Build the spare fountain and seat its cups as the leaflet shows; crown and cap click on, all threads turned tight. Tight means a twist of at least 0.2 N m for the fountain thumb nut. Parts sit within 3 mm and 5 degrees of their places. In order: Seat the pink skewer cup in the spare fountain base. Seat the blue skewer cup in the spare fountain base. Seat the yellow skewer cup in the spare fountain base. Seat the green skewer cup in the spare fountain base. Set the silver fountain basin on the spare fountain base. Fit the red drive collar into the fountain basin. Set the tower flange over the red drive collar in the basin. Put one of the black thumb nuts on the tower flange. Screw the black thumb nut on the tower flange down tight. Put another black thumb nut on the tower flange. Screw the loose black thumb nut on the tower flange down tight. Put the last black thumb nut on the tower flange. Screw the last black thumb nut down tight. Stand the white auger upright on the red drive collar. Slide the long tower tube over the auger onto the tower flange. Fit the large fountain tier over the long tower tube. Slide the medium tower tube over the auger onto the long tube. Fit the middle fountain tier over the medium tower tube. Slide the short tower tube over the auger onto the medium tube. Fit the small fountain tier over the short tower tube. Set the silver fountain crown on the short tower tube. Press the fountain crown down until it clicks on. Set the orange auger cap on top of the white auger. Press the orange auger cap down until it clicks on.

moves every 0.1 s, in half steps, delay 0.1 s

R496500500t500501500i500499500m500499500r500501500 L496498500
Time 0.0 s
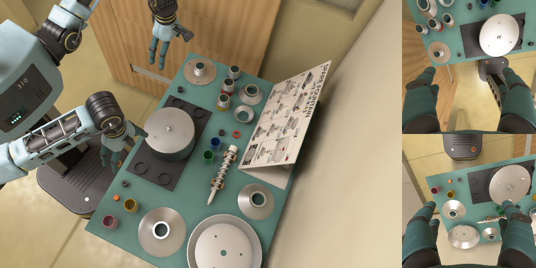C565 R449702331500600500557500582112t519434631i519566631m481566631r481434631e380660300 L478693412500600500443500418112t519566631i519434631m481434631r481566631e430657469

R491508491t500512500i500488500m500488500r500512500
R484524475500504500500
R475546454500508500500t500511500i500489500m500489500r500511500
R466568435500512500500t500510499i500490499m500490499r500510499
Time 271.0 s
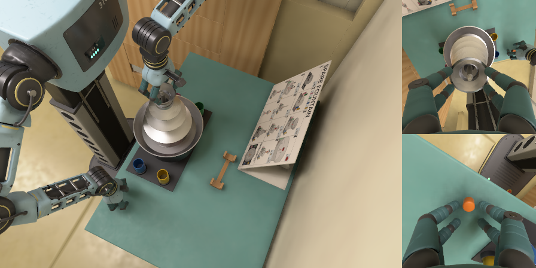C565 R431777313507600500491500600032t519476631i519524631m481524631r481476631e386666281 L474689372500600500436500423054t519534631i519464631m481464631r481536631e517614432

Lt500496500i500506499m500506499r500494499
L498508503t500503500i500497500m500497500r500503500
L498516503t500507501i500492501
L498522503
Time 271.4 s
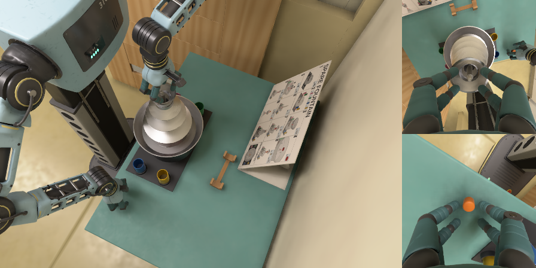C565 R431777313507600500491500600032t519476631i519524631m481524631r481476631e386666281 L474689372500600500436500423039t519528630i519473630m481473630r481527630e517614432

L499520502
L501524503i500497501m500496501r500505501
L501524503t500503501i500496501m500495501
Lr500506501
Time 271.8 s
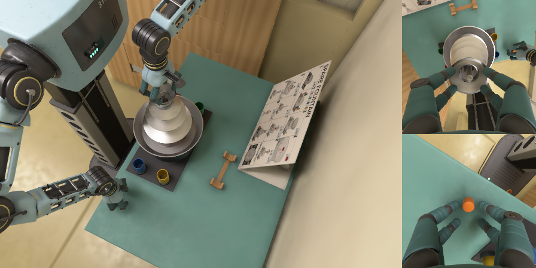C565 R431777313508600500491500600032t519476631i519524631m481524631r481476631e386666281 L474690371501600499436500423046t519531630i519469630m481470630r481529630e517615432

Lm500494501r500507501
L500514504t500504501i500495501m500494502r500508502
R501498503 L500504504m500493502r500509502
L500492504i500494502
L500480504t500504501m500492502r500510501e495486504
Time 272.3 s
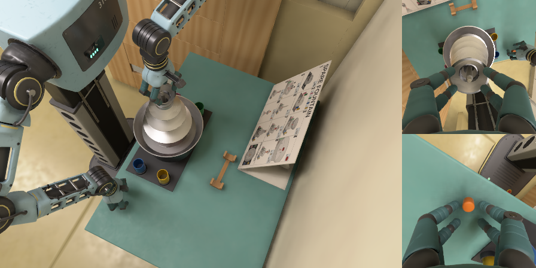C565 R431777313508600500491500600032t519476631i519524631m481524631r481476631e386667281 L474690371500600500436500423049t519532631i519468631m481470631r481531631e517615432

R499498502 L498474503i500498500m500493501e495482504
L498472503t500499500i500502500m500500499r500499500
Li500503499m500503499r500496499
L498490503t500498499m500504499r500495499
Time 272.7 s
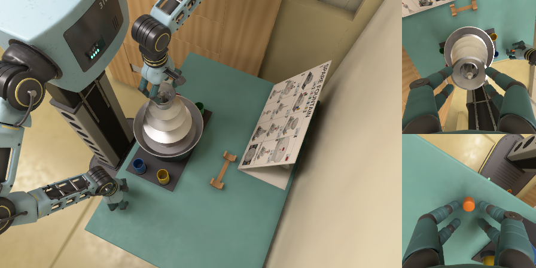C565 R431777313507600500491500600032t519476631i519524631m481524631r481476631e386666281 L474686371501600500436500423054t519535632i519465632m481463632r481538632e516613433

hold
Lr500498500
hold
hold
Rt500506500i500490500m500490500r500506500
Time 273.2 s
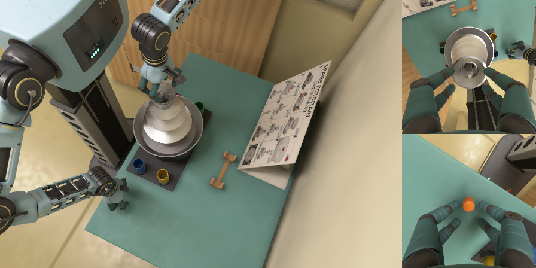C565 R431777313507600501491500600032t519476631i519524631m481524631r481476631e386666281 L474686371500600500436500423050t519533631i519467631m481466631r481534631e516612433

hold
Rt500506500i500495500m500495500
Rt500506500i500496500m500496500r500506500
Rt500503499i500497499m500497499r500504499
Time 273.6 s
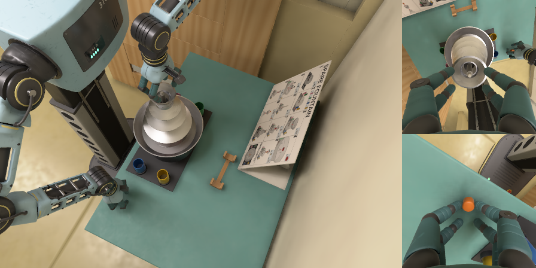C565 R431777313507600500491500600019t519482632i519517631m481516631r481481631e386666281 L474686372501600500436500423050t519533631i519467631m481466631r481533631e516612433

Rt500506498i500490497m500491497r500509497
Rt500509496i500484494m500486494r500513494
Rt500510496i500483493m500486494r500513494
Rt500511496i500482493m500489496r500511496
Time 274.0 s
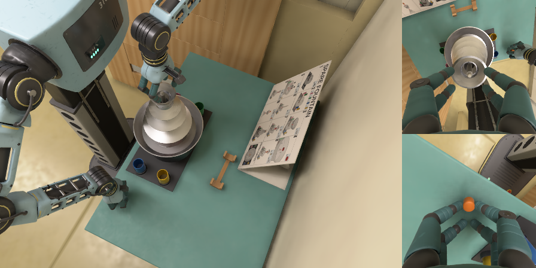C565 R431777313507600500491500600015t519484631i519516631m481507628r481491628e386666281 L474686372500600500436500423050t519533631i519467631m481466631r481533631e516612433

Rr500507497
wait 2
R503474502500498500500 L510482503
R511448501500496500500 L524466507
R537420500500490500500 L559458510
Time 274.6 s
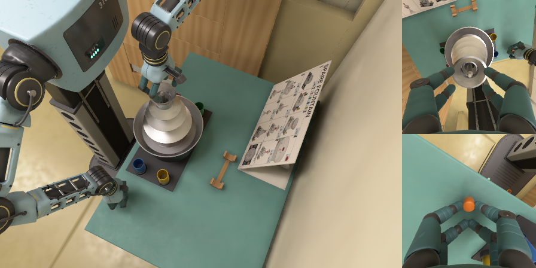C565 R432775313507600500490500600015t519484631i519515631m481505628r481493628e386666281 L475684371500600500436500423050t519533631i519467631m481466631r481533631e516612433

R564406500500484500500 L592466515
R591402498500476500500 L618478518
R605402497500470500500 L631490521
R612408496500466500500 L633498520
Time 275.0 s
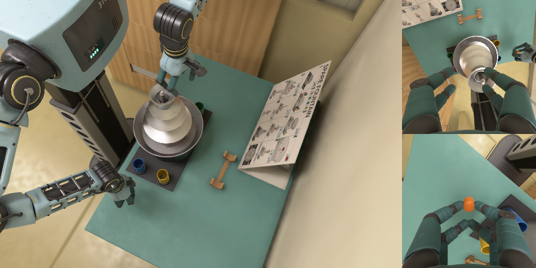C565 R442760313508600501481500598015t519484631i519515631m481505628r481493628e386660278 L490679373500600499436500423050t519533631i519467631m481466631r481533631e518612443

R615410496500464500500 L633504520
R618414495500462500500 L633508520e502516538
R617416497500462500500e574510496 L631510521
R617416499500462500500 L632510519
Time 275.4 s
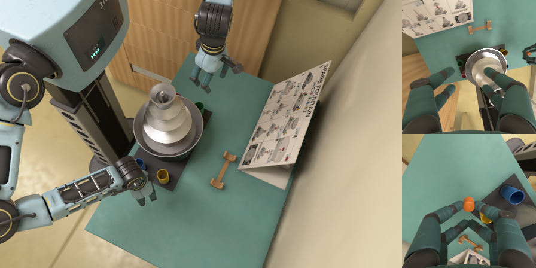C565 R461746311507600503462500592015t519484631i519515631m481505628r481493628e394661277 L512680376500600500436499423050t519533631i519467631m481466631r481533631e519616452

R617414504500462500500 L624510519
R611408514500462500500 L603510517
R604402524500464500500 L576508513
R588396540500464500500 L543504508
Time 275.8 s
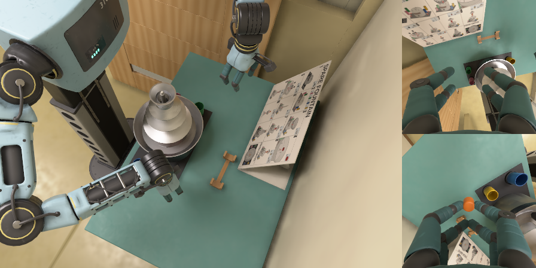C565 R480732312506600504443500582015t519484631i519515631m481505628r481493628e408662277 L531681379499600500436499423050t519533631i519467631m481466631r481533631e519619454

R573392555499464497500
R552390571499462497500
R533390585501462498500
R511394595500462500500
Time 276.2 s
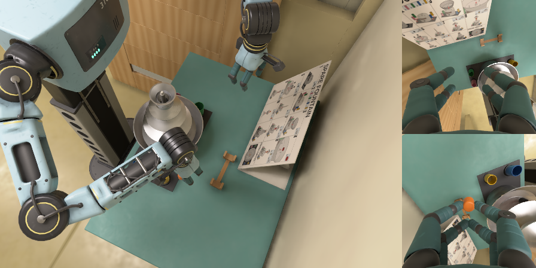C565 R492714321505600505427500568015t519484631i519515631m481505628r481493628e422662279 L535682379500600500436500423050t519533631i519467631m481466631r481533631e519619454

R492400604500464500500
R474408607500464500500
R463414610500464500500e566476526
R454418610500462500500e569456525
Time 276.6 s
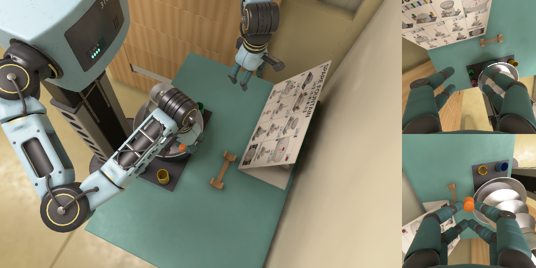C565 R491698338504600506414501552015t519484631i519515631m481505628r481493628e433659283 L535682379500600500436500423050t519533631i519467631m481466631r481533631e519619454

R451422612502462501500e572434527
R447426615501464503500e576432536
R446432616501466503500e577426546
R444442620501470503500e579436560
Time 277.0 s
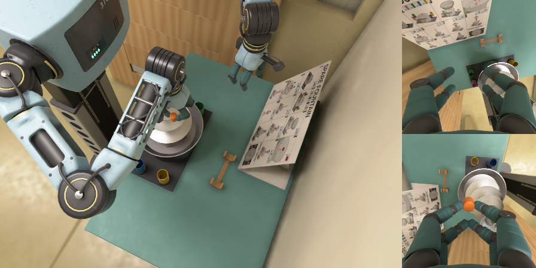C565 R484685356503600506405501533015t519484631i519515631m481505628r481493628e445650287 L535682379500600500436500423050t519533631i519467631m481466631r481533631e519619454

R445454618502474501500e570442563
R455486592502482501500e551456552
R469514559502488501500e528478532
R484526528
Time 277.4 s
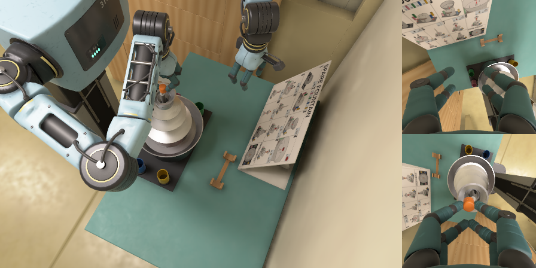C565 R476679374502600506402501519015t519484631i519515631m481505628r481493628e457640297 L535682380500600499436500423050t519533631i519467631m481466631r481533631e519619454

R491522511
hold
hold
hold
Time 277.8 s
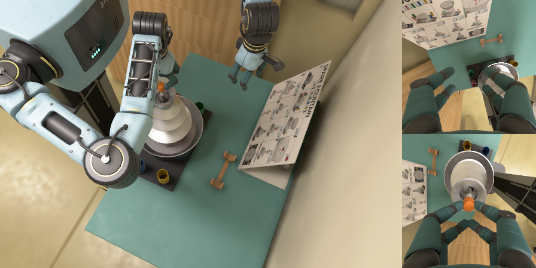C565 R475682376501600507401500517015t519484631i519515631m481505628r481493628e458640299 L535682379500600500436500423050t519533631i519467631m481466631r481533631e519619454

hold
R497500501
hold
R497500498 L497498498
R495502497 L496498495
hold
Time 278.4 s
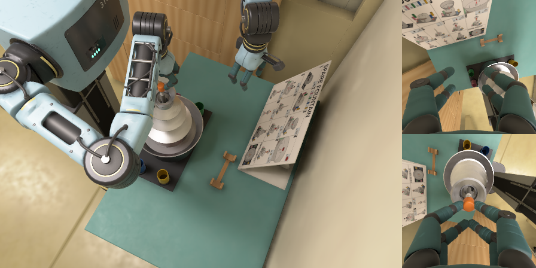C565 R475682376501600507402500517015t519484631i519515631m481505628r481493628e458640299 L535682379500600499436500423050t519533631i519467631m481466631r481533631e519619454

hold
hold
hold
R498506499501500503500
R499514497502500505500
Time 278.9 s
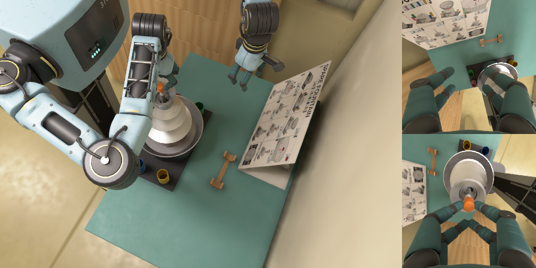C565 R474683376501600507402500517015t519484631i519515631m481505628r481493628e458640298 L535682379500600499436500423050t519533631i519467631m481466631r481533631e519619454

hold
R499508497t500510497i500482492
hold
hold
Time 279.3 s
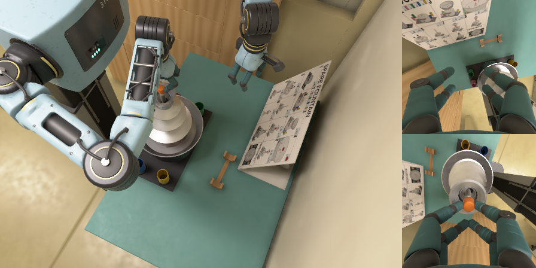C565 R475685375499600508402498517015t519484631i519515631m481505628r481493628e458642298 L535682379500600499436500423050t519533631i519467631m481466631r481533631e519619454

hold
R496508500t500509497i500484493m500495498r500505498
R497514498i500485494m500496498
R498520499r500504499
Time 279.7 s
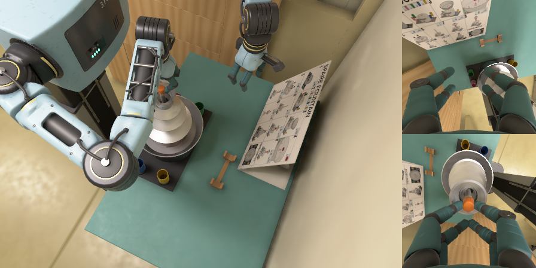C565 R475685375499600508402498517015t519484631i519515631m481505628r481493628e458642298 L535682379500600499436500423050t519533631i519467631m481466631r481533631e519619454

R498518499
R497512501t500508497i500486494m500497498
R497506501r500504498
Rr500503498
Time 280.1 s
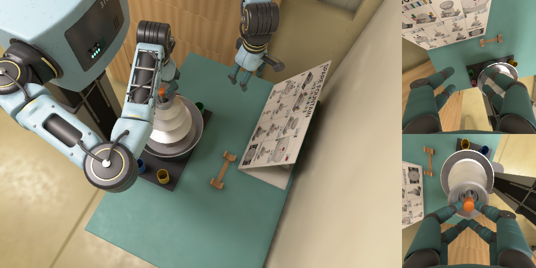C565 R475688375499600508402498517015t519484631i519515631m481505628r481492628e457643298 L535682379500600499436500423050t519533631i519467631m481466631r481533631e519619454

Rt500509497i500485494m500495498r500505498
Rt500510497i500483493m500494497r500506497
Rm500493497r500507497
hold
Rt500511496
Rt500505499i500491497m500497499r500503499
Rt500499500i500499500m500501500r500499500
Rt500498500i500502500m500502500r500498500
Rt500496500i500504500m500504500r500496500
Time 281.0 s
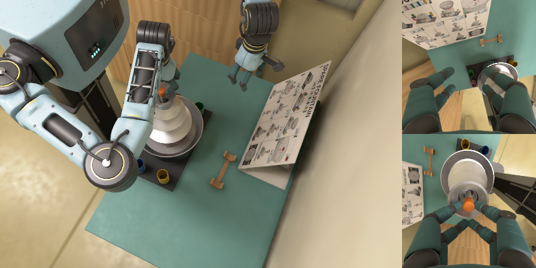C565 R475688375499600507402498517017t519483631i519515631m481506628r481492628e457643298 L535682379500600499436500423050t519533631i519467631m481466631r481533631e519619454

Rt500496500i500505500m500504500r500496500
Rm500504500
Rt500499500i500502500m500508501r500494501
Rm500509502r500493502
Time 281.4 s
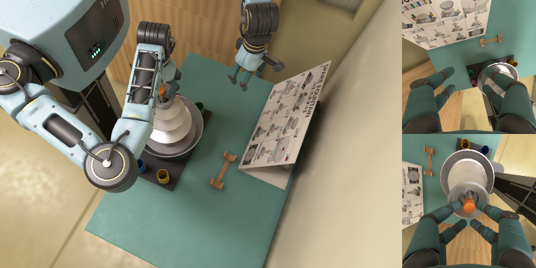C565 R475688375499600508402498517026t519479631i519520631m481510628r481488628e457643298 L535682379500600499436500423050t519533631i519467631m481466631r481533631e519619454

R497492501m500509502r500493502
R497478501i500501500m500506502r500495502
R497470501t500505500i500496501m500499502r500502502
R497470501i500496500m500498501r500503501
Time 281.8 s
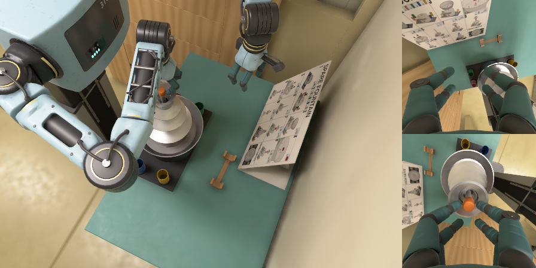C565 R475687375499600508402498517026t519479631i519521631m481519630r481481630e457643298 L535682379500600499436500423050t519533631i519467631m481466631r481533631e519619454

R497480501t500505500i500495500m500496501r500504500
Rt500504499i500493498m500494498r500506498
Rt500514494i500479491m500479491r500521491
Rt500505499i500493498m500493498r500507498
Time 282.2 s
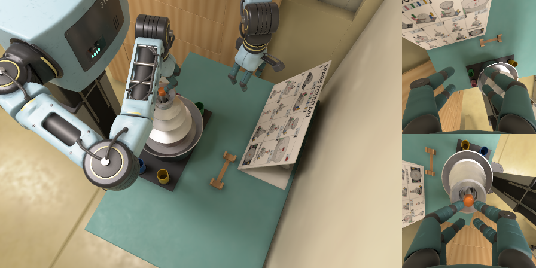C565 R475683375499600508402498517013t519485631i519514630m481514630r481486630e458641298 L535682379500600499436500423050t519533631i519467631m481466631r481533631e519619454

Rt500512495i500483492m500482492r500518492
Rt500499503i500503504m500502503r500498503
Rm500502503
Rt500500503i500502504m500501503r500499503
Rt500503501i500498502m500498502r500502502
